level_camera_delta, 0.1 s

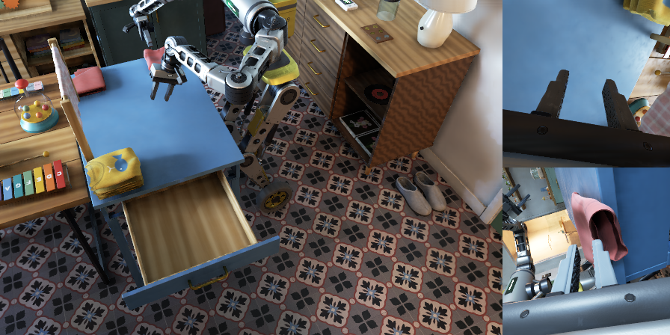R -478 1127 1747, 38 25 -89, -9 97 23, 17. L -328 988 1187, -39 91 -17, -83 -42 -36, 42. Base. Camera 1949, 0 76 65, 100 0 0

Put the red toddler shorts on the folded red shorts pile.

R500488501507500504506 L500500500500500500500 B500500500
